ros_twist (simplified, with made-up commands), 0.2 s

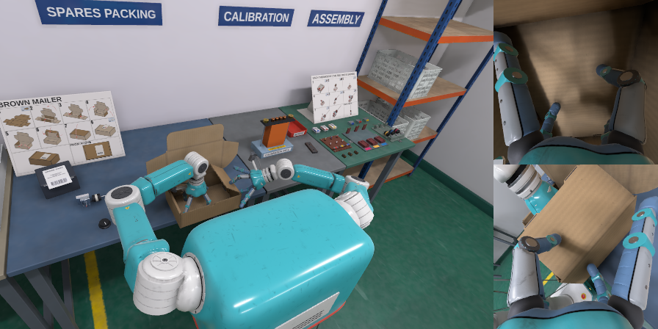R 443 -122 870, 35 79 -50, 2 -54 -84, 59, tips 0 -37 123, 96 0 109, 0 36 123, -95 0 110. L 481 32 795, 0 -2 -100, 77 64 -1, 79, tips 0 47 123, 96 0 109, 0 -46 123, -91 0 113. Base. Camera -255 329 1663, 64 -45 -63, -48 -87 14

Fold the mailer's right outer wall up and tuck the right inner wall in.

right_twist: {linear: {x: 0.022, y: 0.033, z: -0.009}, angular: {x: -0.86, y: -0.24, z: -0.26}}
right_gripper: {position: 0.060}
right_thumb: {thumb_x: 0.000, thumb_y: 0.000, thumb_z: 0.000}
right_index: {index_x: 0.000, index_y: 0.000, index_z: 0.000}
right_middle: {middle_x: 0.000, middle_y: 0.000, middle_z: 0.000}
right_ring: {ring_x: 0.000, ring_y: 0.000, ring_z: 0.000}
left_twist: {linear: {x: 0.000, y: 0.000, z: 0.000}, angular: {x: 0.00, y: 0.00, z: 0.00}}
left_gripper: {position: 0.082}
left_thumb: {thumb_x: 0.000, thumb_y: 0.000, thumb_z: 0.000}
left_index: {index_x: 0.000, index_y: 0.000, index_z: 0.000}
left_middle: {middle_x: 0.000, middle_y: 0.000, middle_z: 0.000}
left_ring: {ring_x: 0.000, ring_y: 0.000, ring_z: 0.000}
cmd_vel: {linear: {x: 0.000, y: 0.000}, angular: {z: 0.00}}
